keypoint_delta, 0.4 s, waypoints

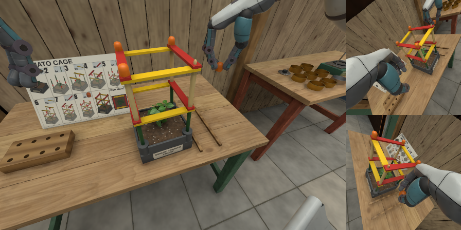R 139 159 395, 3 100 -1, -87 3 49, 12, tips 21 39 153, 34 71 155, 9 73 154. L -248 100 165, 0 100 0, -22 0 -98, 42, tips 21 -27 153, 33 -89 154, 9 -89 154. Base. Head -32 43. Camera 494, 0 68 73, 100 0 0

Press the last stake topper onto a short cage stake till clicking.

R443427460490501503511500491t502512497i498493497m500495498 L500500500500500500500500500t500500500 B500500500 E501500
